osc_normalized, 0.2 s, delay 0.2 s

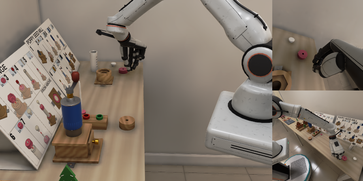R 667 -313 64, 0 -7 -100, -13 -99 7, 6, tips 21 53 176, 34 79 178, 8 82 177, -14 59 80, -31 59 72. Base. Camera 105 914 606, 35 -82 -45, -91 -40 2

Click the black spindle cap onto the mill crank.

[-0.042, 0.291, 0.166, -0.006, 0.000, 0.029, 1.00, 0.000, 0.000, 0.000, 0.000, 0.000, 0.000, 0.000, 0.000, 0.000, 0.000, 0.000, 0.000, 0.000, 0.000, 0.000, 0.000, 0.000, 0.000]
